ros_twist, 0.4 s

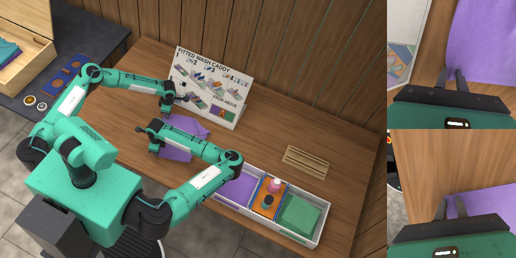R 472 -12 15, 0 0 -100, 96 28 0, 23. L 689 50 15, 0 0 -100, -96 -27 0, 22. Base. Camera -264 -488 1562, 51 21 -84, 46 -89 6

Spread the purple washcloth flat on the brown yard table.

right_twist: {linear: {x: 0.000, y: -0.002, z: 0.002}, angular: {x: 0.01, y: -0.01, z: 0.00}}
right_gripper: {position: 0.020}
left_twist: {linear: {x: 0.000, y: -0.001, z: 0.001}, angular: {x: 0.00, y: 0.00, z: 0.00}}
left_gripper: {position: 0.019}
cmd_vel: {linear: {x: 0.000, y: 0.000}, angular: {z: 0.000}}
